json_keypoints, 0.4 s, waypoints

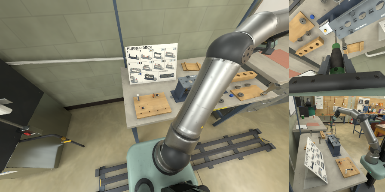R 415 -531 325, 39 -20 -90, 44 90 0, 33. Base. Camera 6 135 635, 59 -12 -80, -20 -98 0
{"arm": {"points": [367.9, -507.4, 433.2, 403.3, -554.7, 325.5, 426.6, -507.5, 325.3]}, "base": [0.0, 0.0, 0.000]}

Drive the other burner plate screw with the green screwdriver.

{"arm": {"points": [369.9, -507.4, 433.3, 411.0, -541.9, 325.5, 420.6, -524.4, 325.4]}}
